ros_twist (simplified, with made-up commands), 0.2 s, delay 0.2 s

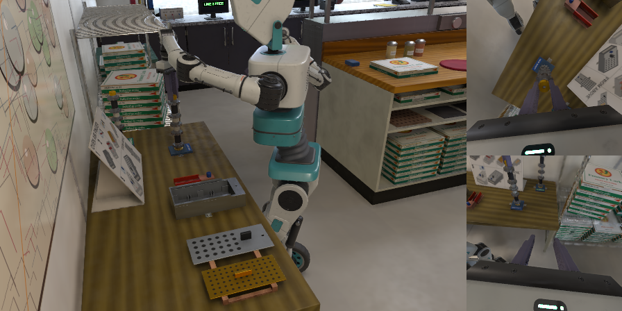R 261 -441 285, 63 32 -71, 45 -89 0, 50. L 524 -50 274, 0 0 -100, 29 96 0, 27. Base. Camera -152 1473 818, 23 -86 -46, -97 -24 -3

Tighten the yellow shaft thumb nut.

right_twist: {linear: {x: 0.000, y: 0.000, z: 0.000}, angular: {x: 0.00, y: 0.00, z: 0.00}}
right_gripper: {position: 0.050}
left_twist: {linear: {x: 0.000, y: 0.002, z: -0.001}, angular: {x: 0.00, y: 0.00, z: -0.03}}
left_gripper: {position: 0.000}
cmd_vel: {linear: {x: 0.000, y: 0.000}, angular: {z: 0.00}}
